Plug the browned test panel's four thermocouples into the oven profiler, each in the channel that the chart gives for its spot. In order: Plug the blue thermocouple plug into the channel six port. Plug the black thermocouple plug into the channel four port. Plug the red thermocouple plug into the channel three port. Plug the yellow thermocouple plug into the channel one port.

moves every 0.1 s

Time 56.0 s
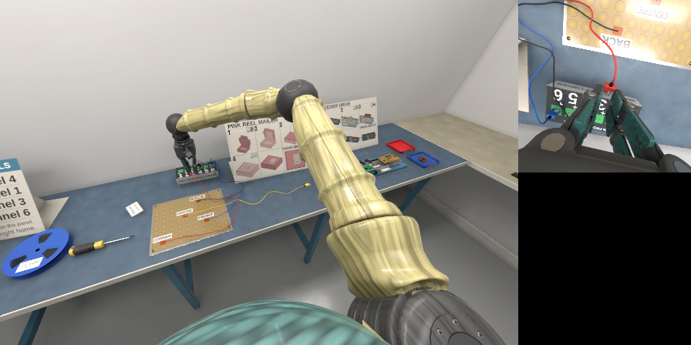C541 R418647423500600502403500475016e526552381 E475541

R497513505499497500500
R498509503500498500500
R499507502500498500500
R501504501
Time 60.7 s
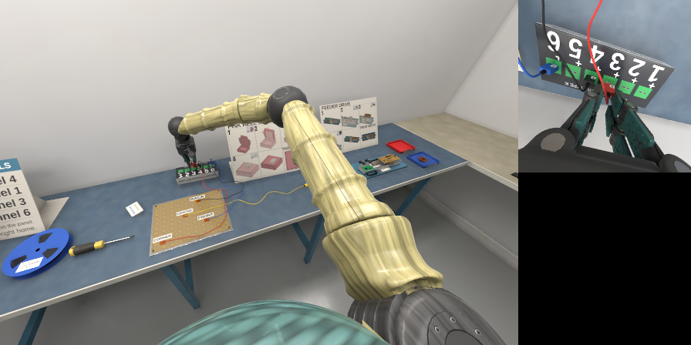C541 R412651443492596526404500470016e520555381 E475541

hold
hold
hold
R499505500
R499508500
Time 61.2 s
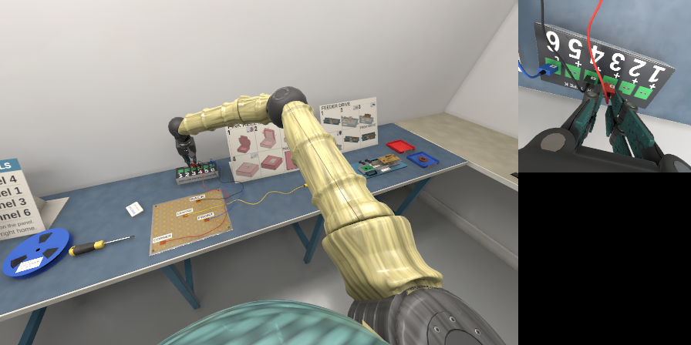C541 R412651443492596526404500470016e520555381 E475541

R499510500
R499511501
R499513501
R498515501
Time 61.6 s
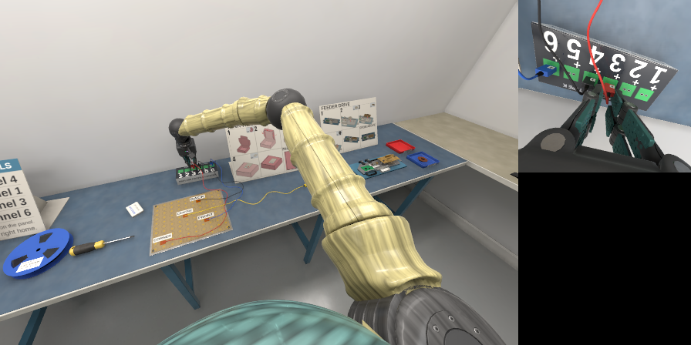C541 R412653443492596525404500470016e519556382 E475541

hold
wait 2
R498507500
R498504500
R499501499
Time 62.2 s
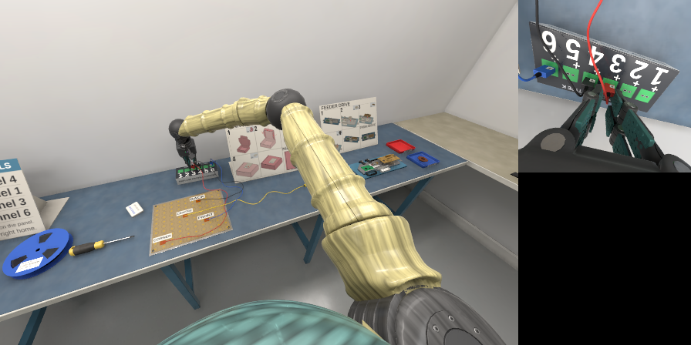C541 R412653443493596525404500470016e519557381 E475541

R499499499
hold
R499499500
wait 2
R499499499500500500510
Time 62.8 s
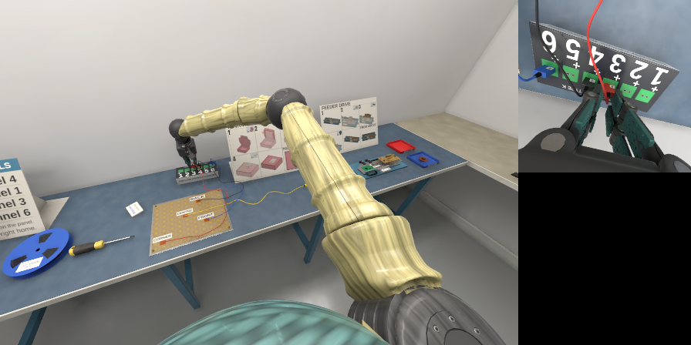C541 R412653443493596526404501470016e519556381 E475541

R498499499500500500506
hold
hold
hold
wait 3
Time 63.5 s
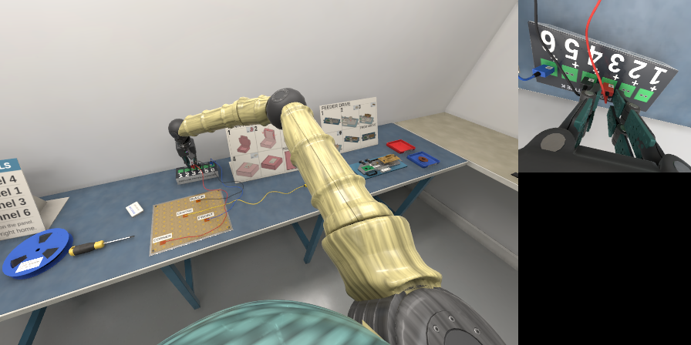C541 R411653443493596526404500470022e519556381 E475541

R500492500
R500483500
R500473499
R503468497500501500500
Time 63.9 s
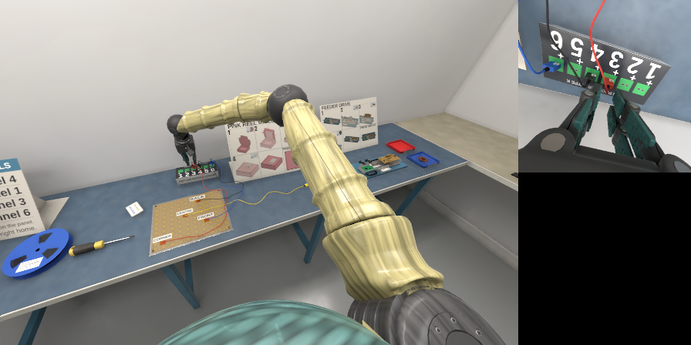C541 R411647443492596526404500470022e520553381 E475541

R513465493502504501500
R526468487503508501503
R538480481503511501503
R543494477504513500500
